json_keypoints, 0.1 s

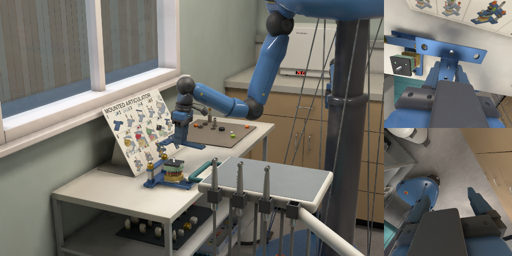R 319 -455 883, 0 0 -100, 0 -100 0, 94. L 189 639 931, 6 9 -99, 50 -87 -5, 40. Base. Camera -1419 1698 1563, 79 -55 -29, -57 -82 -1
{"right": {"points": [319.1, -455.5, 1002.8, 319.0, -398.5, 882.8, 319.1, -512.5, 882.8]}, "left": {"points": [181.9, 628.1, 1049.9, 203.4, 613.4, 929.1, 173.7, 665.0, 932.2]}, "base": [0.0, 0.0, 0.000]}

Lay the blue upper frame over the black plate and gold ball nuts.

{"right": {"points": [319.0, -455.6, 1002.8, 319.0, -398.6, 882.8, 319.0, -512.6, 882.8]}, "left": {"points": [148.6, 669.2, 1056.1, 164.7, 655.6, 935.2, 139.5, 699.4, 937.6]}}
